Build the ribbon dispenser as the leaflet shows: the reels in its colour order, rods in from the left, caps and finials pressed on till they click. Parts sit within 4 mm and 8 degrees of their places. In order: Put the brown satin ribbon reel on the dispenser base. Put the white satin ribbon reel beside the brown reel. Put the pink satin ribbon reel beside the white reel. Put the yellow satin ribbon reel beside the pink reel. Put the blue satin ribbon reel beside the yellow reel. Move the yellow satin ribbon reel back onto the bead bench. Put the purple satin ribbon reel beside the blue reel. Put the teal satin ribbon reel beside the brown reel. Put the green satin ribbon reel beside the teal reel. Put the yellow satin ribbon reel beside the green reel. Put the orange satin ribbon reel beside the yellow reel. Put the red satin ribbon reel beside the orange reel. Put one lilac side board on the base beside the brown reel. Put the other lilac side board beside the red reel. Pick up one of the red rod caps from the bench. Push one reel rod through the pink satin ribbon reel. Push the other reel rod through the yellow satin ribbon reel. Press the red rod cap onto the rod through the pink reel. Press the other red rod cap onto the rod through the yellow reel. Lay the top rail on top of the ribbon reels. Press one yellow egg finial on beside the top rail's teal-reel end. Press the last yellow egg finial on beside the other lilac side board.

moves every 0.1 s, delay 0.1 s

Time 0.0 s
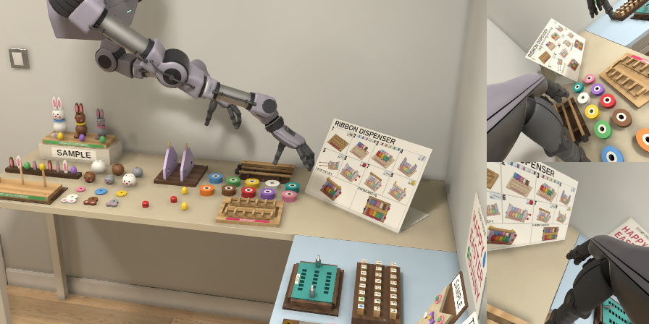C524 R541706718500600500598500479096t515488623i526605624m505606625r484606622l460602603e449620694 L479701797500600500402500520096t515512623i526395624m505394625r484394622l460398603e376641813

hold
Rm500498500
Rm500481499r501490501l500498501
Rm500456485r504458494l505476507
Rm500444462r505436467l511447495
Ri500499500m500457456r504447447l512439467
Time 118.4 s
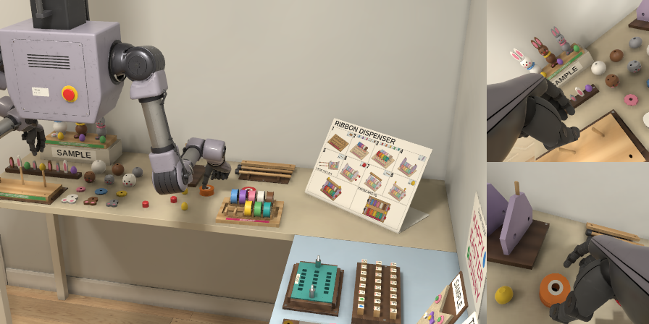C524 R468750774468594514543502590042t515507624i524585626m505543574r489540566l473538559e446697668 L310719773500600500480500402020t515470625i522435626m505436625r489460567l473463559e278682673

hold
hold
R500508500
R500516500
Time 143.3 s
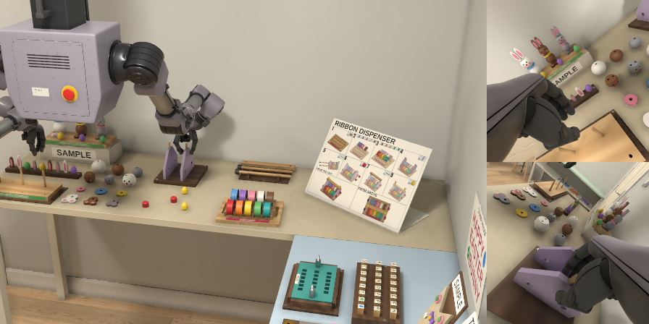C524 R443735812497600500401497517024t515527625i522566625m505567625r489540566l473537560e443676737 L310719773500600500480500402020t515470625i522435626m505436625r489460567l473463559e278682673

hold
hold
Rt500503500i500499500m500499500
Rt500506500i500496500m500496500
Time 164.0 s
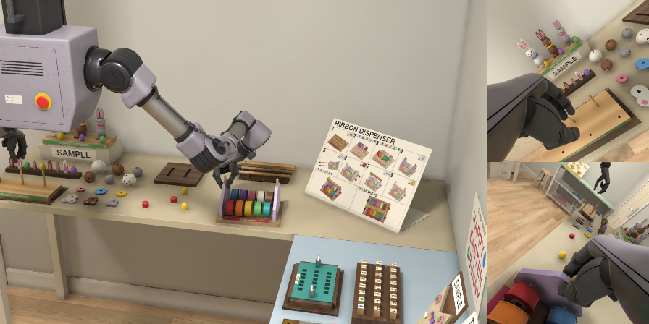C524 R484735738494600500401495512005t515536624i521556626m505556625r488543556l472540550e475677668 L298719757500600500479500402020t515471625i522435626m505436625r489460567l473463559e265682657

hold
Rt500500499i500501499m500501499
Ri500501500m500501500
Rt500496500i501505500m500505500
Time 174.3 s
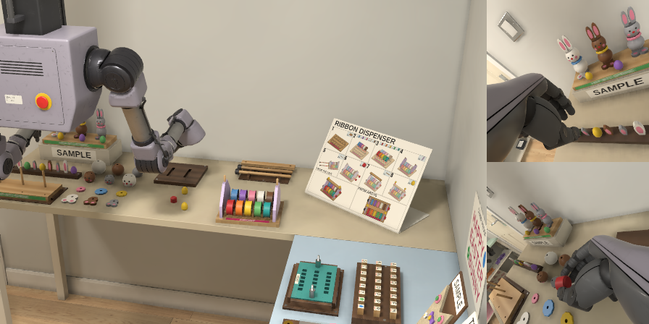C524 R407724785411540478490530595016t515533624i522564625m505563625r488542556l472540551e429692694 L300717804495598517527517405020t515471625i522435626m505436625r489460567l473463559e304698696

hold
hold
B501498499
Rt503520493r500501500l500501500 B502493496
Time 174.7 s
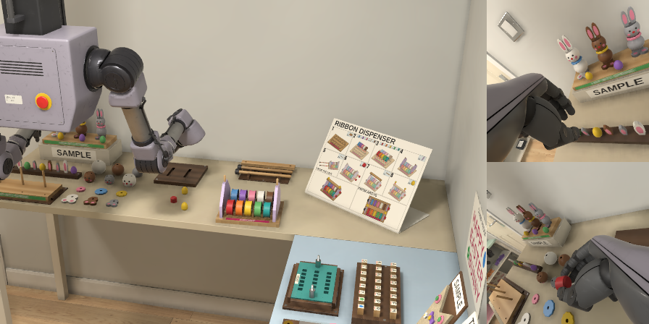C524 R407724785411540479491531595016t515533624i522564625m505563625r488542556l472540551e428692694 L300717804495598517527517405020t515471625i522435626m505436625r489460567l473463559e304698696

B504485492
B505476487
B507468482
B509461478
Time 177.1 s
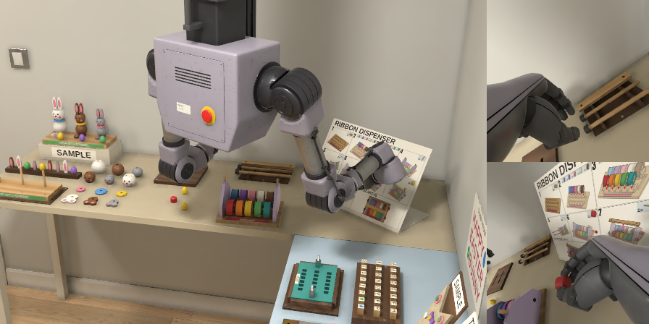C524 R584724722411540523537531588016t515532624i522564625m505562625r488543556l472540551e561692631 L500717789504598517479517404020t515471625i522435626m505436625r489460567l473463559e452698692

B502492495
hold
hold
hold
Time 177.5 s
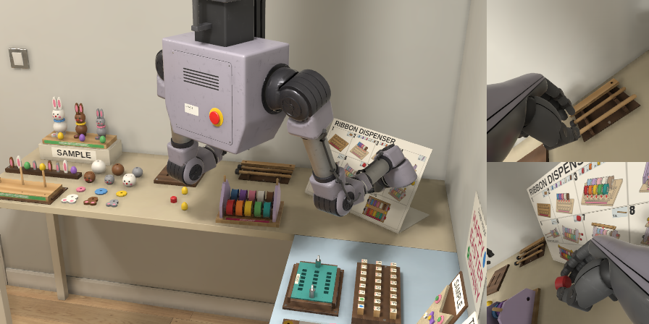C524 R588724719412540525538531587016t515532624i522564625m505562625r488543556l472540551e563692629 L505717788504598517478518404020t515471625i522435626m505436625r489460567l473463559e455698691

hold
hold
hold
L504511507
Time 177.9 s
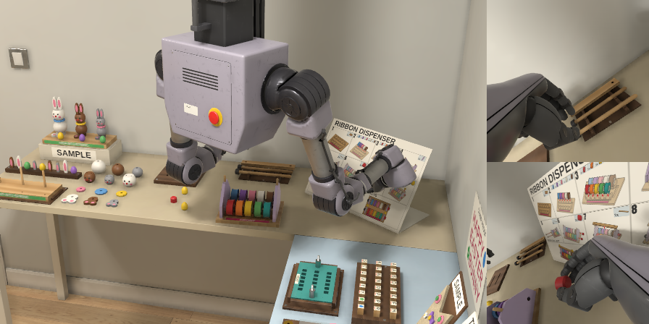C524 R588724720412540525538531587016t515532624i522564625m505562625r488543556l472540551e563692629 L504717788504598517478517404020t515471625i522435626m505436625r489460567l473463559e454698691

L510524515
L514536523500499500500
Rt501520493 L517544527
L517547528500499500500
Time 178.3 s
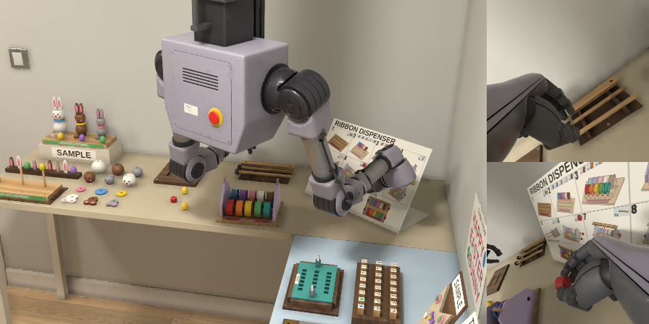C524 R588724719412540525538531587016t515532624i522564625m505562625r488543556l472540551e563692629 L508726793504599517478517404020t515471625i522435626m505436625r489460567l473463559e457698695

L517546526
L513539520501499500500
L508529512
L503517505
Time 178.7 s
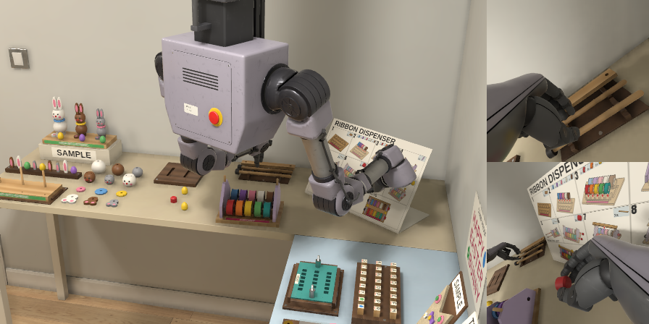C524 R588724720412540525538531587016t514532624i522563625m505562625r488543556l472540551e563692629 L514744804504599516479517404020t515471625i522435626m505436625r489460567l473463559e465695703

L501506501
hold
hold
L500507501
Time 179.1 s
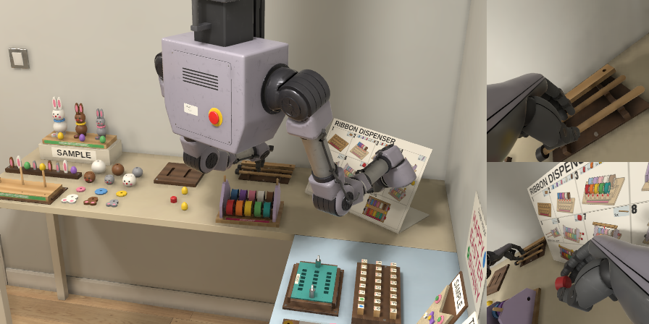C524 R588724719412540525538531587016t514532624i522563625m505562625r488543556l472540551e563692629 L515748805504598517480517404020t515471625i522435626m505436625r489460567l473463559e467694704

L500514501
L499516501
L500513501
L500508500
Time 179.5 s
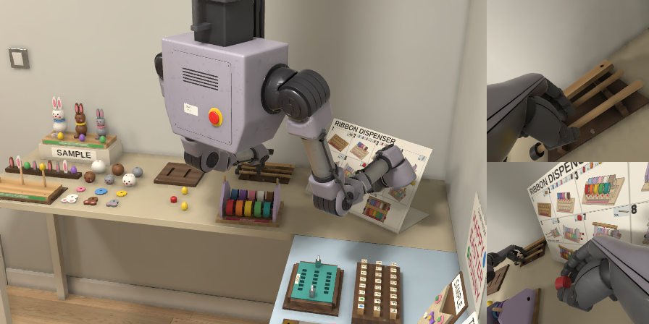C524 R588724719412540525538531587016t514532624i522563625m505562625r488543556l472540551e563692629 L515753805504598517480517404020t515471625i522435626m505436625r489460567l473463559e468694706

L500503500
hold
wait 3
Lt500496500i500505500m500503500
Lt500494500i499506500m500505500
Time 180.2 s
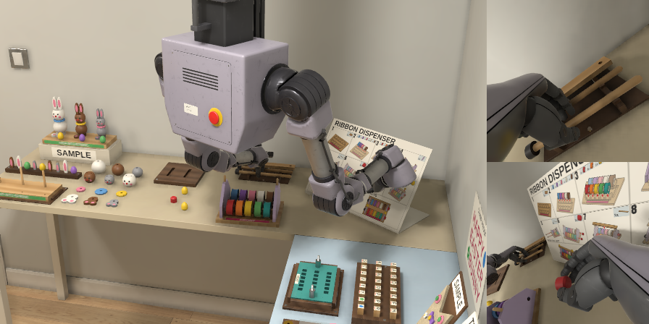C524 R588724719412540525538531587016t514532624i522563625m505562625r488543556l472540551e563692629 L515754806504598517480518404020t515471625i522435626m505436625r489460567l473463559e468694706

Li499506500m500505500
Li499507500m500505500
Lt500500499i499506500m500505500
Rt503521493m500488494 Li500504499m500505500
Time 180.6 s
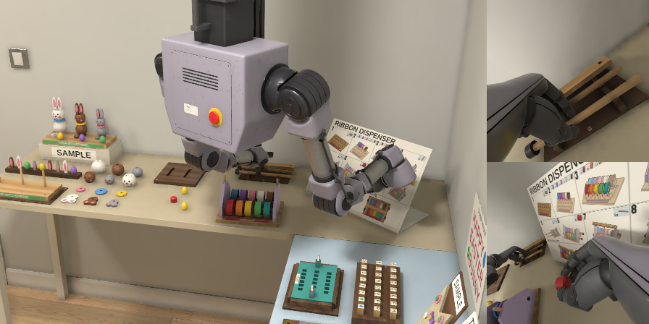C524 R588724719412540525538531587016t514532624i522563625m505562625r488543556l472540551e563692629 L515754805504598517480517404010t515467625i521442626m505441625r489460567l473463559e468694706

Li500501499m500505500
Lt500497500i500504499m500501500
Lt501492499i500506499m500501499r500500499l500500499
Lt501487497i499508498m500503497r500500497l500500498
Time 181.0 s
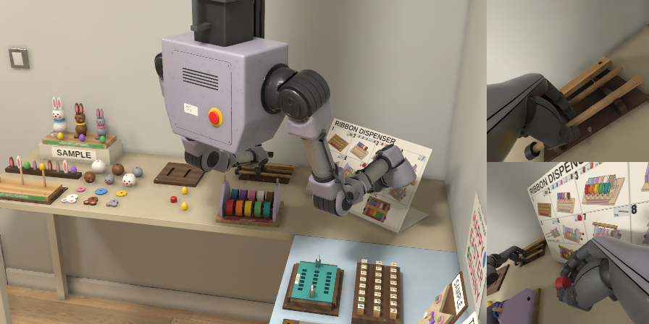C524 R588724720412540525538531587016t515532624i522563625m505562624r488543556l472540551e563692629 L515754806504598517480518404009t515469625i521444626m505444626r489460567l473463559e468694706

Lt501486496i499508497m500505497l500500497
Lr500500497
L499495499t501486496i499509497m500505498r500500497l500500498
L497485498r500500497l500500498
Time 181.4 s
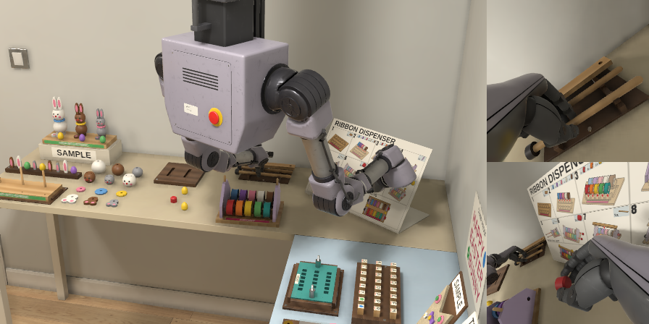C524 R588724719412540525538531587016t515532624i522563625m505562624r488543556l472540551e563692629 L515754806504598517480518404007t515467625i521445626m505445625r489460564l473463557e468694706

L487478491499499500500
L472480480497499500500t502486496r500500497l500500498
L460484470496499500500
L456486467495499501500r500499497l500499498
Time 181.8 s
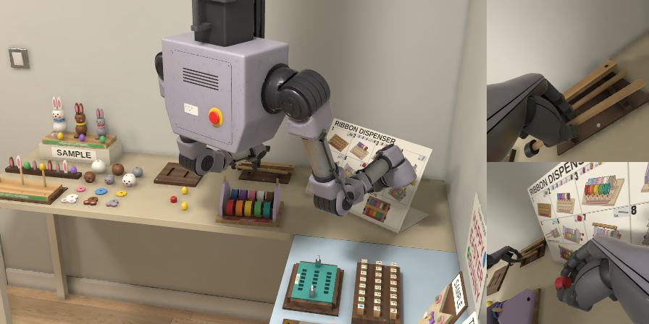C524 R588724720412540525538531587016t515532624i522563625m505562624r488543556l472540551e563692629 L509747801504599516481516403007t514467625i521445626m505444625r489460560l473463555e461696701

L456485467495499501500
L456485468495499501500
L456486467495499501500r500499499l500499498
L455486466495499501500
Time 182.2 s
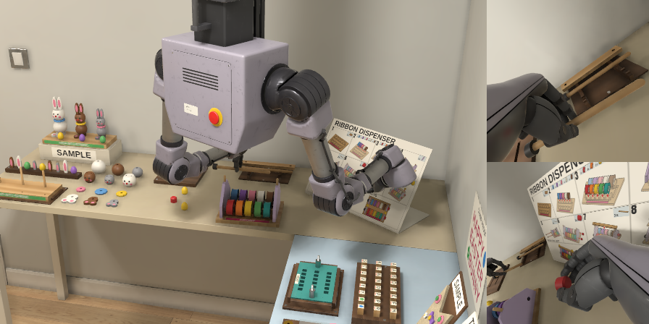C524 R588724719412540524538531587016t515532624i522563625m505562624r488543556l472540551e563692629 L489740786503600509482509402007t514467625i521445626m505445625r488459557l473462553e436697689

L455485466495499501500
L456486468495499500500r500499499l500499499
L455487468495499500500
L454488467495499501500
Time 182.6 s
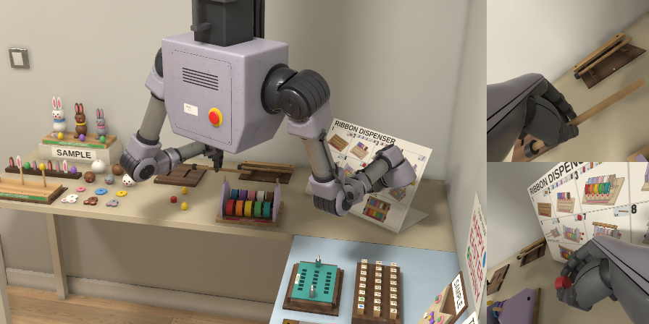C524 R588724719412540524538531587016t515532624i522563625m505562624r488543556l472540551e563692629 L473735774502600504483504401007t514467625i521445626m505444625r488458557l472461551e417691684

L456495468495499501500
L457506468495499501500
L465523474496499500500
L477540482
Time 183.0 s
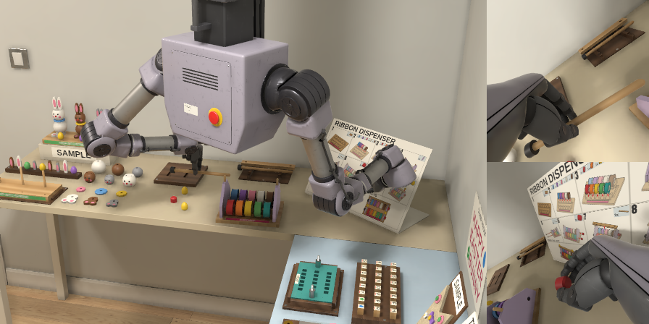C524 R588724720412540524538531587016t515532624i522563625m505562624r488543556l472540551e563692629 L455733760501600497485497401007t514467625i521445626m505444625r488457556l472460550e389669684

L491544489498499500500
L503535494
Rm500490495 L507520498
hold
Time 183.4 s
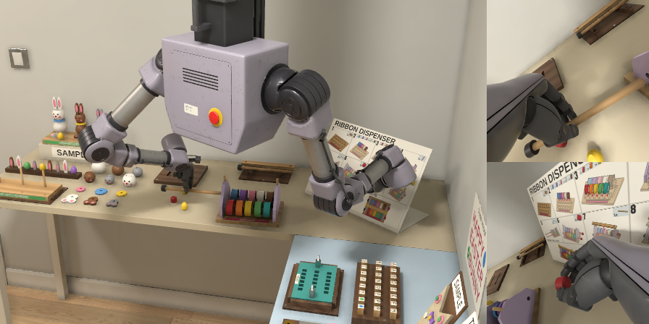C524 R588724719412540525538531587016t515532624i522563625m505562624r488543556l472540551e563692629 L450748754501600494486494401007t514467625i521445626m505444625r488457556l472460550e393674675

hold
hold
L500500500
L500500501500499500500t503486496
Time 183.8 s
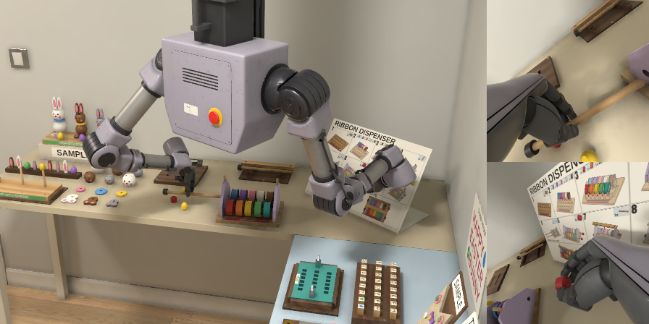C524 R588724720412540525538531587016t515532624i522563625m505562624r488543556l472540551e563692629 L450750754501600494486494401007t514467625i521445626m505444625r488457556l472460550e395676673

L499499502501498500500
L499498502501497500500
hold
L500500500
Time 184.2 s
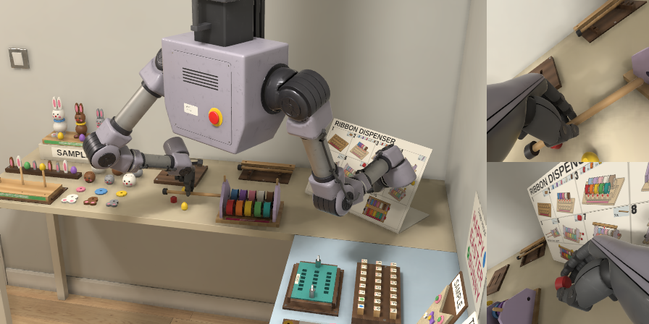C524 R588724720412540525538531587016t515532624i522563625m505562624r488543556l472540551e563692629 L450750754501600495488495401007t515467625i521445626m505445625r488457556l472460550e396676673

hold
hold
L501500500499502499500
L503500500499503499500
L507500499
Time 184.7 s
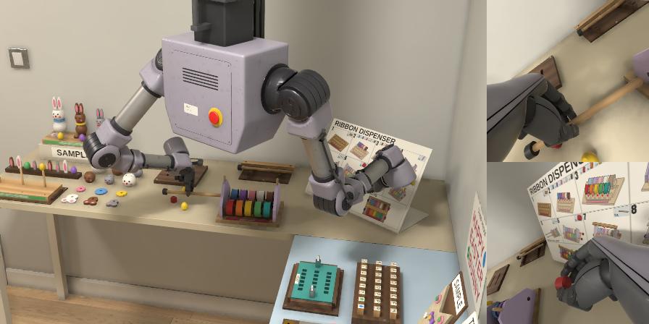C524 R588724719412540525538531587016t515532624i522563625m505562624r488543556l472540551e563692629 L450750754501600495488495401007t515467625i521445626m505445625r488457556l472460550e395676673

L510500499500501500500
L511500498
L509499499
L506499499
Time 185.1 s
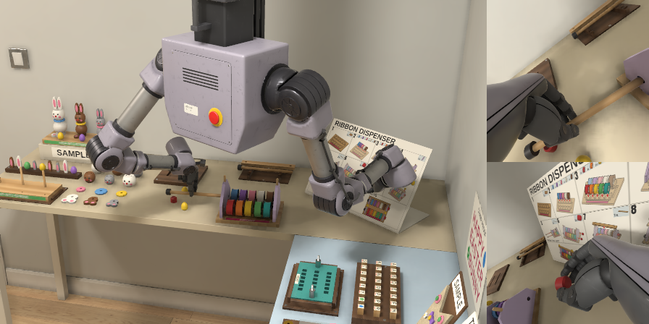C524 R588724719412540525538531587016t515532624i522563625m505562624r488543556l472540551e563692629 L454750754501600494486494401007t515467625i521445626m505445625r488457556l472460550e398679672

hold
Rm500490496
hold
L502500500
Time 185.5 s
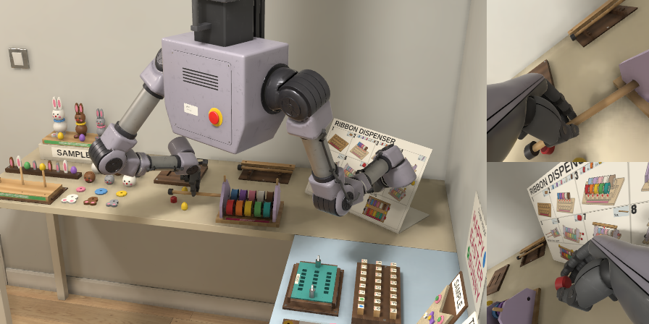C524 R588724719412540525538531587016t515532624i522563625m505562624r488543556l472540551e563692629 L455750754501600494486495401007t515467625i521445626m505445625r488457556l472460550e400680671

L510500499
L519500497
L527500496
L529500495m500504499
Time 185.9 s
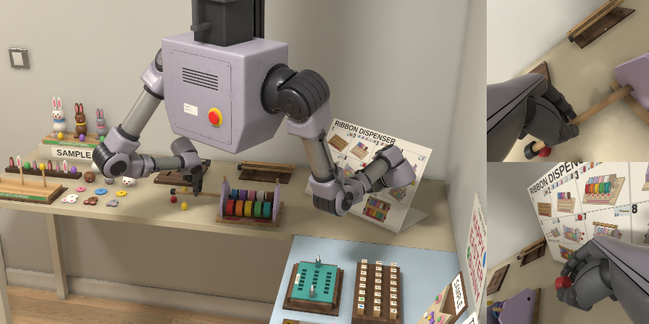C524 R588724720412540525538531587016t515532624i522563625m505562624r488543556l472540551e563692629 L459750753501600494486495401007t515467625i521445626m505445625r488457556l472460550e405683669

L530500496
L529500496
L525500496
L521500497
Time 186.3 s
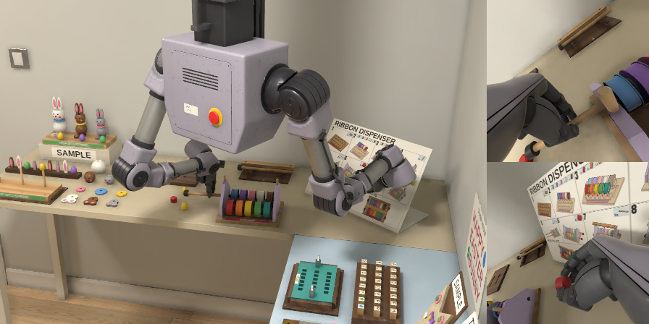C524 R588724719412540525538531587016t515532624i522563625m505562624r488543556l472540551e563692629 L471750751501600494486495401007t515467625i521445626m505445626r488457556l472460550e420691664

L512500498
hold
L500500500
hold
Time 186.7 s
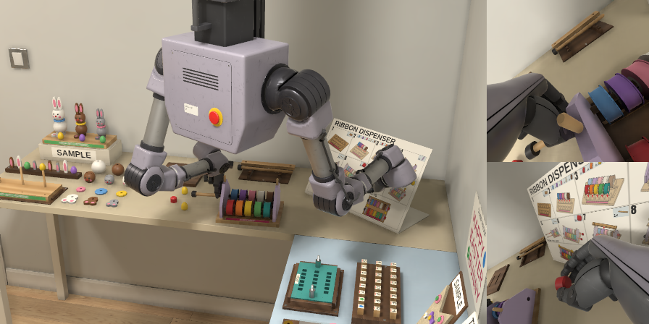C524 R588724719412540525538531587016t515532624i522563625m505562624r488543556l472540551e563692629 L477750750501600494486494401007t515467625i521445626m505445626r488457556l472460550e428693661

Lt501489497i499507498m500503499
Lt500496499i500502499m500501499
Lt500501500i500499500m500499500
hold
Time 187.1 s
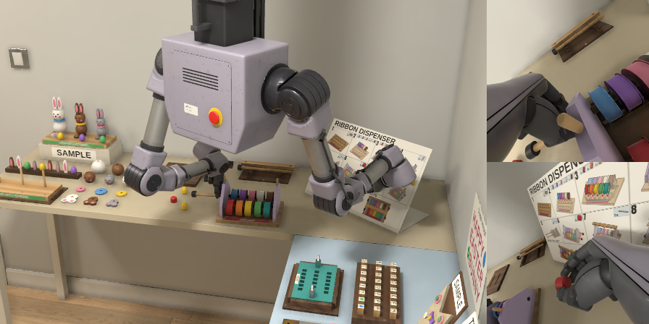C524 R588724719412540525538531587016t515532624i522563625m505562624r488543556l472540551e563692629 L477750751501600494486494401008t515467625i521444627m505444626r488457556l472460550e428693661

Lt500501500i500499500m500499500
Lt500501500m500499500
Lt500503500i500497500m500497500
Lt500506500i501493500m500493500r500501503l500501503
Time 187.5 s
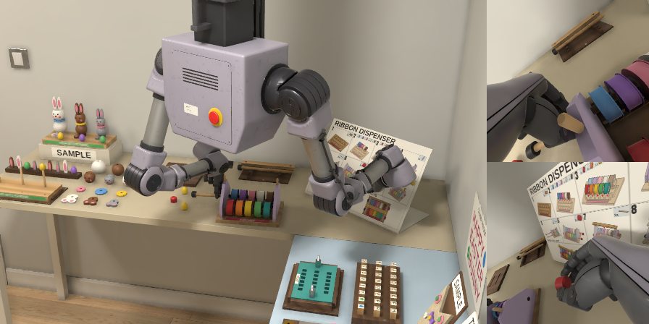C524 R588724719412540525538531587016t515532624i522563625m505562624r488543556l472540551e563692629 L477750751501600494486495401011t515469625i521443627m505443626r488457556l472460550e428693661

Lt500504499i501491499r500501505l501502505
Lt500501499i501494499r500501505l501502507
Lt500498499r500501506
Lt500498500m500499499r500501505l500500504
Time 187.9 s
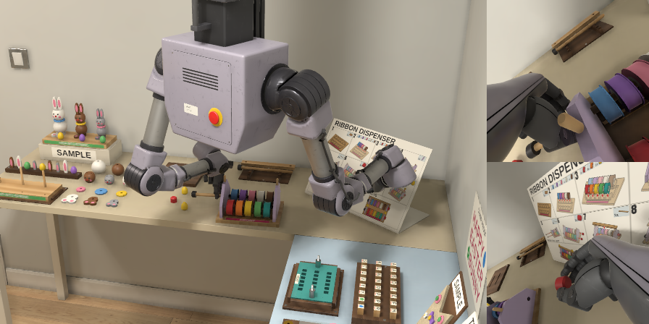C524 R588724719412540525538531587016t515532624i522563625m505562624r488543556l472540551e563692629 L477750751501600494486495401022t515473624i522435626m505436626r488459560l473462555e428693661

Li500501500r500501504
hold
L499498500t500499500
L498488500
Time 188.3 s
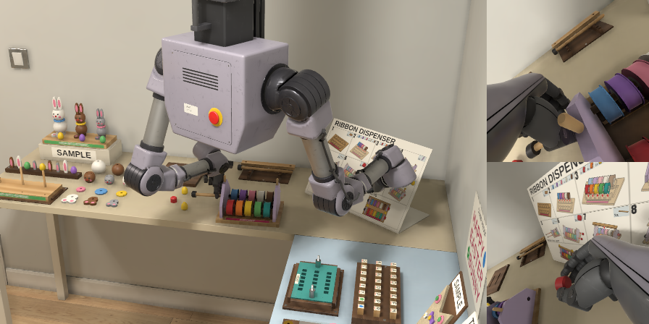C524 R588724719412540525538531587016t515532624i522563625m505562624r488543556l472540551e563692629 L477750751501600494486495401021t515471624i522436626m505435625r489460565l473462559e428693661

L493480500
L476483500500500499500
L457491500500500498500
L445496500500500498500
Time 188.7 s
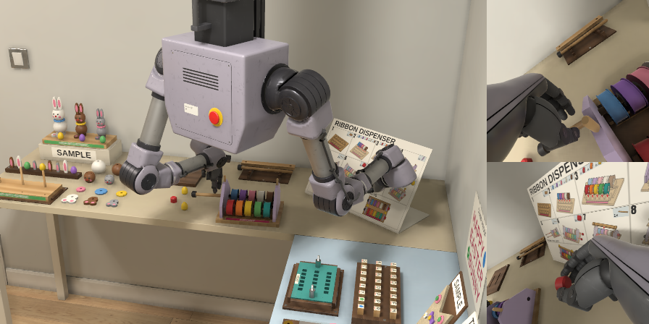C524 R589724719412540525538531587016t515532624i522563625m505562624r488543556l472540551e563692629 L471744750502600494486495401020t515471624i522436625m505435625r489460566l473462559e412687665

L446499500499500498500
L454505500499500497500
L462511500
Rt502522492m500491497 L481516499
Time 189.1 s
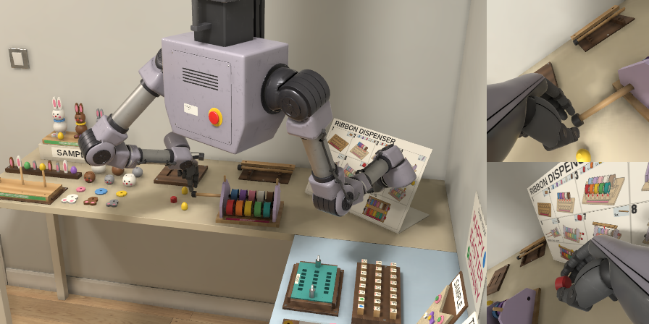C524 R588724720412540525538531587016t515532624i522563625m505562624r488543556l472540551e563692629 L452744750505600494486494401020t515471624i522436625m505435625r489460566l473462559e390671673

L499517498
L513511498
L519504497
L525500497
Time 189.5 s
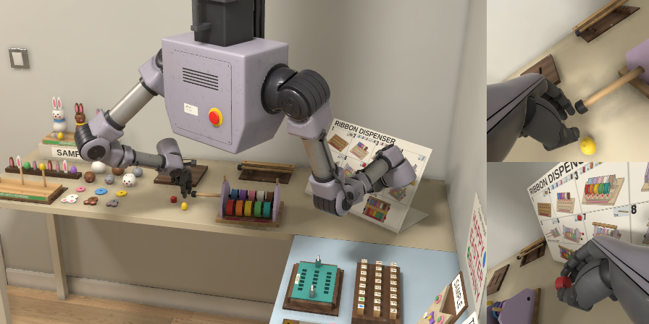C524 R588724719412540525538531587016t514532624i522563625m505563625r488543556l472540551e563692629 L449750750506600493486494401020t515471624i522436625m505435625r489460566l473462559e390671672

L532500495
L536500494
L536500495
L534500496
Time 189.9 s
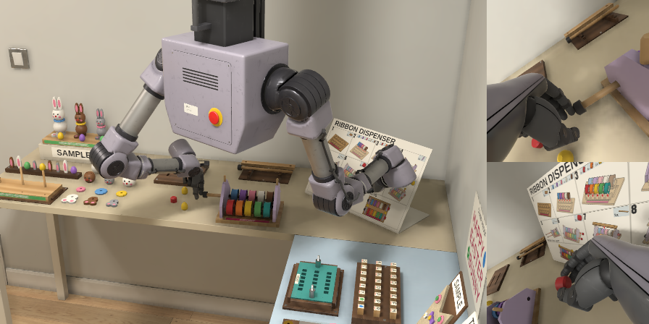C524 R588724719412540525538531587016t514532624i522563625m505563625r488543556l472540551e563692629 L461750748506600494486494401020t515471624i522436625m505435625r489460566l473462559e404682664

L531500495
L524500496
L516500497
L507500499
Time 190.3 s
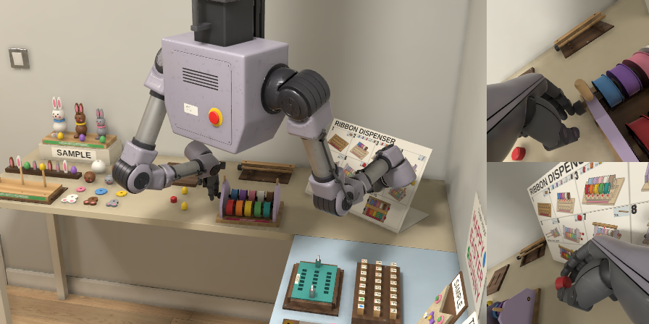C524 R588724719412540525538531587016t514532624i522563625m505563625r488543556l472540551e563692629 L474750746506600494486495401020t515471624i522436625m505435625r489460566l473462559e421690658

hold
hold
Rt504521493m500489496
hold
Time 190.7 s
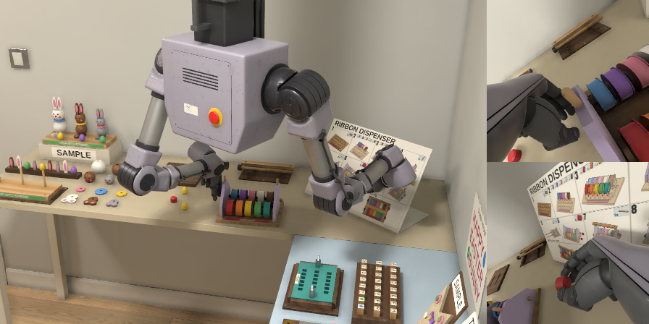C524 R588724719412540525538531587016t514532624i522563625m505563625r488543556l472540551e563692629 L475750746506600494486494401020t515471624i522436625m505435625r489460566l473462559e424691657

L499494503
L497485507501500499500
L501476517503501499500
L512472527505501500500
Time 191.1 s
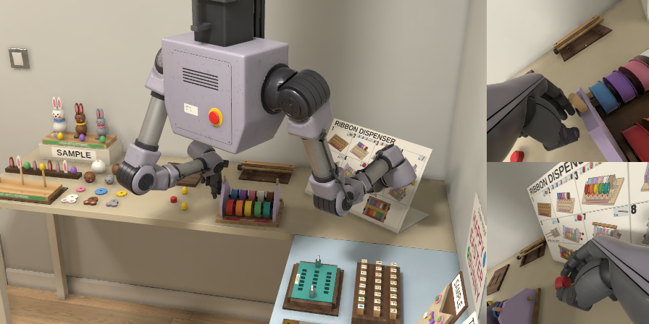C524 R588724719412540525538531587016t516532624i522563625m505562625r488543556l472540551e563692629 L475747747506600494486495401020t515471624i522436625m505435625r489460566l473462559e422690659

L523474537507501500500
L529481542508501500500
L529489544508501500500
L529497544508500500500
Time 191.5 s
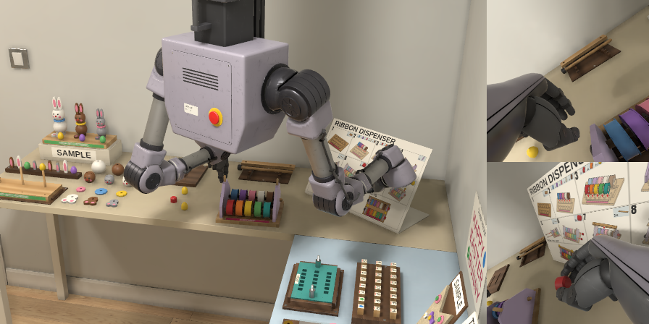C524 R588724719412540525538531587016t516532624i522563625m505562625r488543556l472540551e563692629 L482737761507600503484504401020t515471624i522436625m505435625r489460566l473462559e428695669

L528503544509500500500
L529507544509501500500
L529509544509501500500
L529510543509501500500
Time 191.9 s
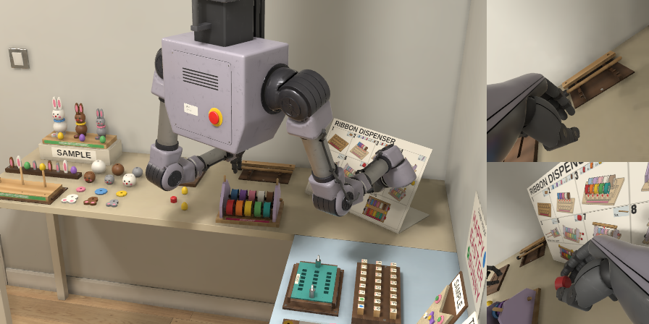C524 R588724719412540525538531587016t516532624i522563625m505562625r488543556l472540551e563692629 L494738781507599514483515403020t515471624i522436625m505435625r489460566l473462559e442698682

Rt502522492 L529511544509501499500
L528511543509501499500
L528511543509501499500
L528510543509501500500
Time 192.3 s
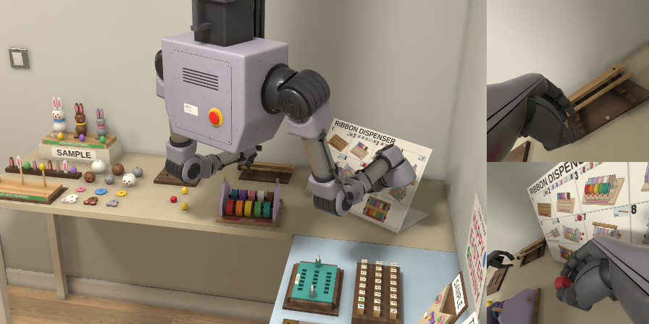C524 R588724720412540525538531587016t515532624i522563625m505562625r488543556l472540551e563692629 L508742802507596527482528406020t515471624i522436625m505435625r489460566l473462559e458697699

L525511537508500500500
L517512525505500499500
L509512512503501499500
hold
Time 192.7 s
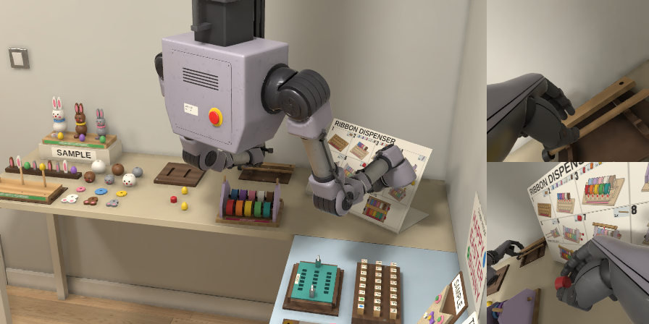C524 R588724720412540525538531587016t515532624i522563625m505562625r488543556l472540551e563692629 L516746815507593535482536409020t515471624i522436625m505435625r489460566l473462559e466693708

hold
hold
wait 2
L499500500
hold
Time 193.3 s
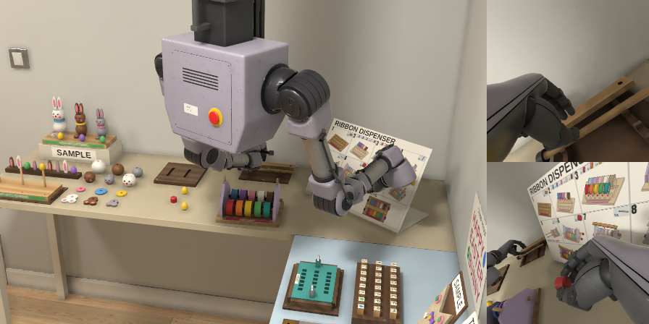C524 R588724719412540525538531587016t515532624i522563625m505562625r488543556l472540551e563692629 L517748816508593537481538409020t515471624i522436625m505435625r489460566l473462559e467692710

hold
hold
L500508500
L500515499
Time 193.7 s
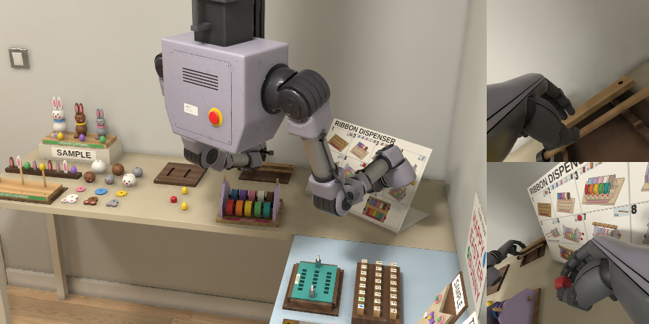C524 R588724719412540525538531587016t515532624i522563625m505562625r488543556l472540551e563692629 L517749816508593537481538409020t515471624i522436625m505435625r489460566l473462559e467692710

L500516499
Rt501521492m500490495 L501513499
L501508500
hold
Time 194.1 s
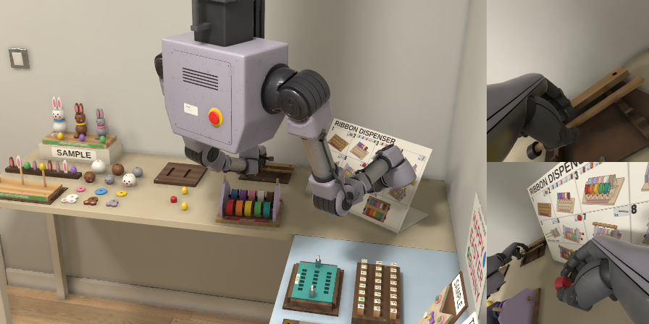C524 R588724719412540525538531587016t515532624i522563625m505562625r488543556l472540551e563692629 L517754815508593537481538409020t515471624i522436625m505435625r489460566l473462559e467691712

hold
hold
Lt500497500i500504500m500503500
Lt500496500i499506500m500504500
Lt500496500m500504500
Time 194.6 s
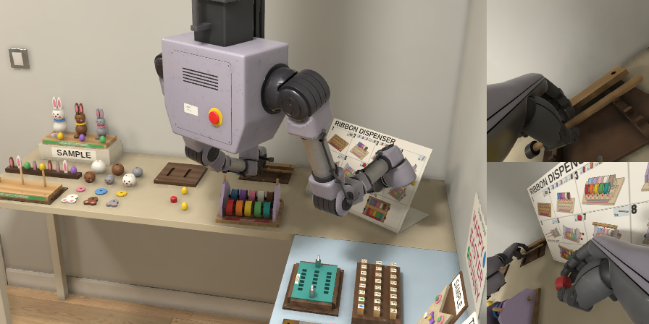C524 R588724719412540525538531587016t514532624i522563625m505562625r488543556l472540551e563692629 L517754815508593537481538409019t515470624i522436626m505436625r489460566l473462559e467691712

Lt500496500i499506500m500504500
Lt500501500i499506500m500504500
Li499506500m500504500
Li500501499m500505500
